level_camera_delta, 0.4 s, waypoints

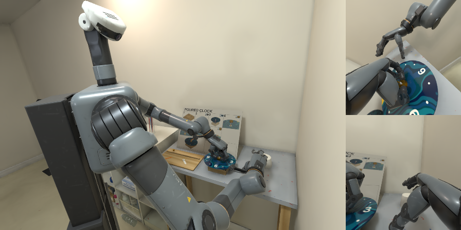R 329 514 721, 7 60 80, 72 -59 38, 96, tips 17 -13 122, 29 104 124, 6 107 125, -18 107 121. L 197 535 797, 0 100 0, -85 0 53, 7, tips 17 -29 107, 25 -61 108, 6 -44 64, -13 -41 57. Base. Camera 592, -3 30 95, 99 11 0

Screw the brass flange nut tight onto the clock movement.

R500501499500500500500t500500500i500502500m500500500r500500500 L502500500499583500493t501492497i500507496m500500500r500499499 B500500500
